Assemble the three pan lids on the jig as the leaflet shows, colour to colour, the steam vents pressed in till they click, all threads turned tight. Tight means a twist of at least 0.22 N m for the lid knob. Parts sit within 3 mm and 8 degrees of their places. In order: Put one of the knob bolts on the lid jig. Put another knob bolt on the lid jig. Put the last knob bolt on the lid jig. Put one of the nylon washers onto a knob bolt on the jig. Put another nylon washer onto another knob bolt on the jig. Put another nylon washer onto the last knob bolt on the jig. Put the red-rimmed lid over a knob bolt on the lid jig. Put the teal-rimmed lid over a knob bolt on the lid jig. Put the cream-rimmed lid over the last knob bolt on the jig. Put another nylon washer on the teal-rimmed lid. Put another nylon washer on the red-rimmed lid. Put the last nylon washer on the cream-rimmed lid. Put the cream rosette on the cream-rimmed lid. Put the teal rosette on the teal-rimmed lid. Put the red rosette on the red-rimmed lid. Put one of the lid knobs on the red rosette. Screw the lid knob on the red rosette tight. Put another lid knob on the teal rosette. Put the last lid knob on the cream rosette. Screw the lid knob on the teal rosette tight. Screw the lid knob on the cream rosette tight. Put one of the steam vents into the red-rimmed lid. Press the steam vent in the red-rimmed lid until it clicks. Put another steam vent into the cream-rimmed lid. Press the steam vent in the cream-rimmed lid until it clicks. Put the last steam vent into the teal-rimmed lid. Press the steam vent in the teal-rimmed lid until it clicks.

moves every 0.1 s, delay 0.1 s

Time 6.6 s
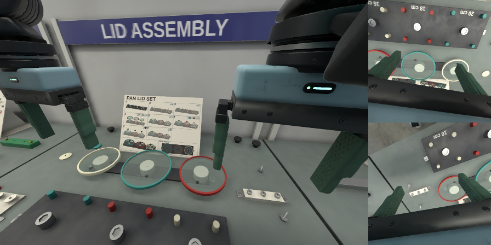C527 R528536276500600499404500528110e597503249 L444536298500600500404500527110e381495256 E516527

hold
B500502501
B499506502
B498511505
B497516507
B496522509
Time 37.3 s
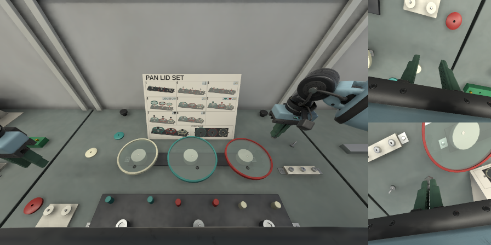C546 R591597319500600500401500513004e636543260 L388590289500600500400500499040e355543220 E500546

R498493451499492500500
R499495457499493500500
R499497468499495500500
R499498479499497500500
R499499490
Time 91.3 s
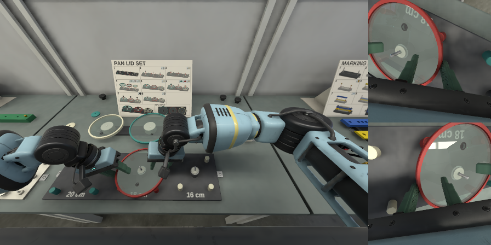C546 R478614297467594494407467484045e573559298 L445614292533594505407533484044e362558247 E500546

R506493501e506493501 L494493499
R504486501e504489501 L496486499
R501481500e501488502 L498481500
R500486500 L499487500
L500497499
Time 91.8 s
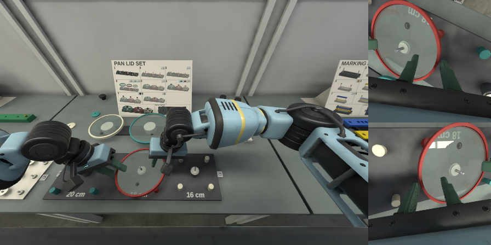C546 R480608297467594495407466484044e575555298 L443608292533594506407534484044e361555245 E500546

hold
R500500500
R500499500 L500499500
R500493500 L500493500
R500487500 L500487500
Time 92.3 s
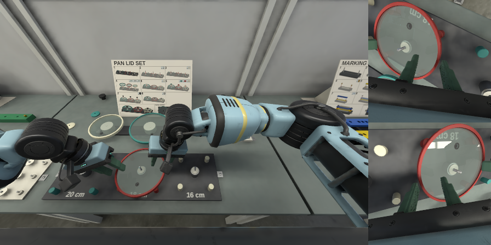C546 R480607297467594494407466484044e575554298 L443607292533594506407534484044e361555245 E500546

R500487500 L500487500
R500490500 L500490500
R500495500 L500494500
hold
R500500500
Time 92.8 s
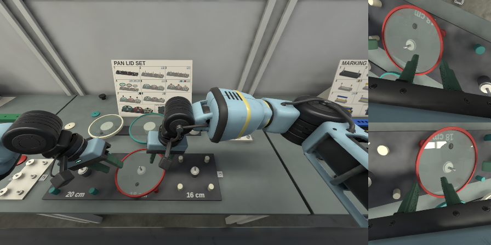C546 R480602297467594494407466484044e575552299 L443601292533594506407534484044e361554245 E500546

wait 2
B500503500
B501508500
B502515500
B503521500
B503526500
B504530500
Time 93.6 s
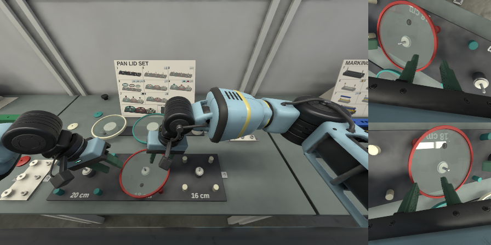C546 R480602297467594494407466484044e575552299 L443601292533594506407534484044e361554245 E500546

B504532500
B504534500
B504535500
B504535500
B504533500
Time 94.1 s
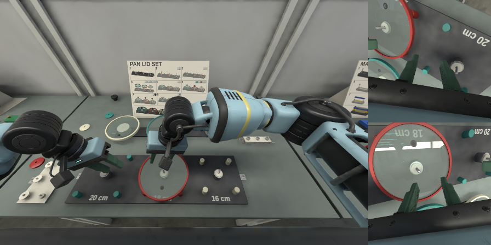C546 R480602297467594494407466484044e575552299 L443601292533594506407534484044e361554245 E500546

B504531500
B504527500
B503523500
B502517500
B501511500
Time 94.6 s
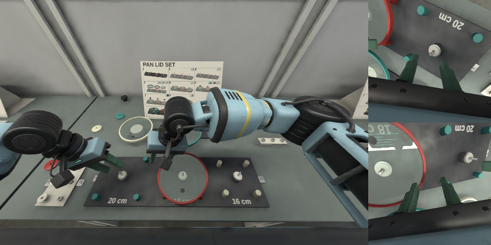C546 R480602297467594494407466484044e576552299 L443601292533594506407534484044e361554245 E500546

B501506500
hold
hold
hold
hold
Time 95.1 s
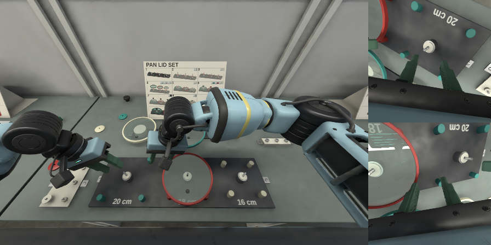C546 R480602297467594494407466484044e575552299 L443601292533594506407534484044e361554245 E500546

hold
R508496510 L507497510
R518492521 L516493521
R528490533 L525490531
R534491539 L530490538
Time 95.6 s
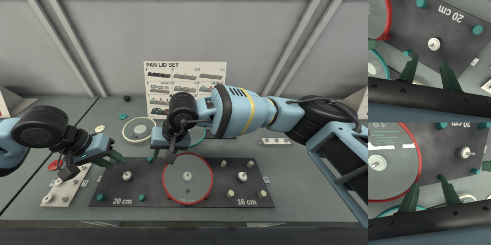C546 R484600302467594495407466484044e579551298 L446600296533594506407534484044e364555251 E500546

R536493542 L533493541
R536496542 L533497542
R536501542 L533501542e535503538
R536505542499500500500 L532505542e536502534
R536509542 L532508542e537504531
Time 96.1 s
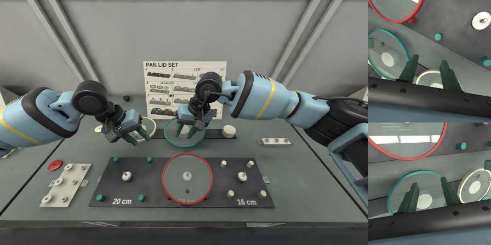C546 R503597324466594494407466484044e591550295 L463597318533594505407533484044e381559275 E500546

R535513541 L531512540e538506527
R531514537 L529514537e536505523
R527514531 L524515531
R518516520 L515516520
R508514510 L506514510
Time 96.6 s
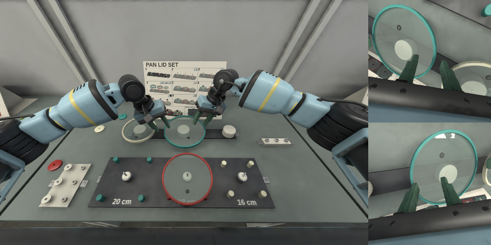C546 R521604344466594493407465484044e594553294 L479604338533594505407533484044e401561288 E500546

R501509503 L501509503
L499503500500499500500
R500500500
hold
hold
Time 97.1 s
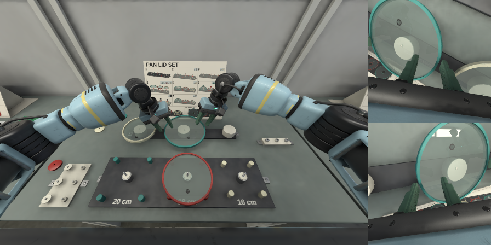C546 R523608347466594493407466484044e593555294 L481607341533594505407533483044e403563289 E500546

hold
R500505500 L500505501
R501510500 L500511501
R501515500 L501515500
R500515501 L501514500
R500512500 L500512500
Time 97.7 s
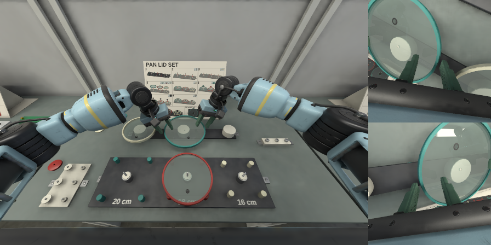C546 R523611347466594493407466484044e593557294 L481612341533594505407533483044e404565289 E500546

R499509500 L500509500
R497505499 L503505501
R494502499 L506501501
R493502499 L506502501
R494502500 L506502501
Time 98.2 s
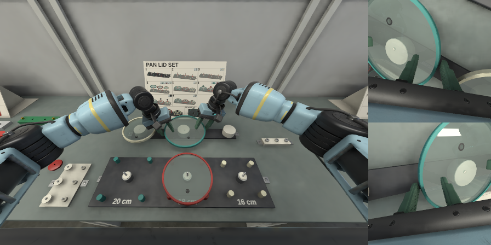C546 R522615347466594494407466484044e592559294 L482615341533594506407533483044e405567289 E500546

hold
hold
R497494499 L503494501
R496485499 L502485500
R495475498 L500475498
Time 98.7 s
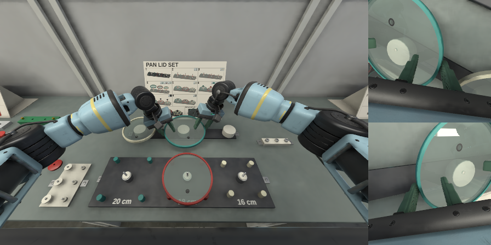C546 R521615346467594493407466485045e591558294 L483615341532595505407533483045e406567289 E500546

R492471493 L497471493501501499500e492485500
R483474482500502501500 L488474486501503499500
R474480472500505501500 L478481478500505499500
R467489465500506500500e500492501 L472489473500506499500
R465495463500506500500 L470495471500507499500
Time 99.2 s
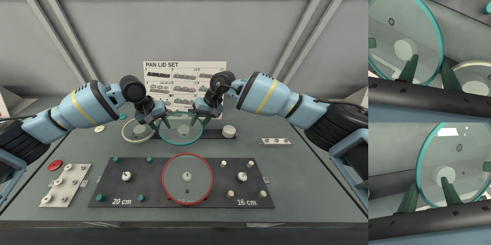C546 R515603340467594495407466488046e593553294 L477603336532595505406533486045e398561287 E500546

R465498461500505501500 L469498469500507499500
R465498462500505501500 L470498469500507499500
R465498462499506501500 L470498469499506499500
R465499461499506501500 L469499469499506499500
R465499462500506501500 L470499469500507499500e471492468
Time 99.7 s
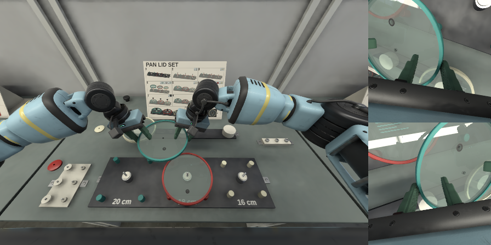C546 R498602320467594498406467498046e588552296 L459602320533594501406533497045e380561273 E500546

R464498462500506501500 L470499469500507499500
R464498462500505501500 L470498469500506499500
R465499462500505501500 L470499469499506499500
R465498463500506501500 L471499470499507499500
R467499465500506501500 L473500471500506499500
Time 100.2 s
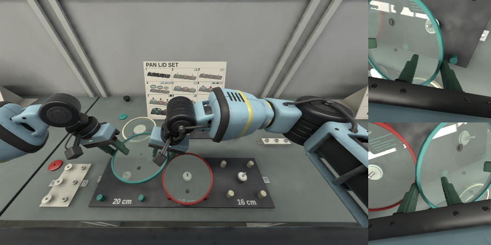C546 R480602300468595502406468508046e575552299 L442602304533594497406533507045e366557255 E500546

R473501471500504501500 L478502476500505499500
R480504480500503501500 L485505483500504499500
R488509490 L493509491
R495512497 L499512496
R498508500 L502508498
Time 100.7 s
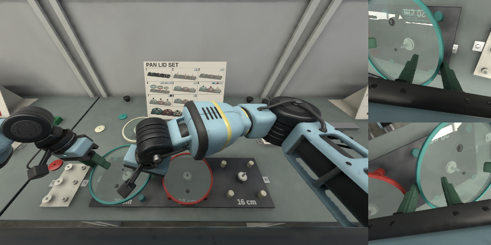C546 R469605287468595504406468515046e562553299 L430605294533594495407534514045e359553241 E500546

R498502500
hold
hold
R498500501501501501500 L503501500500501499500
R498502501 L503503501
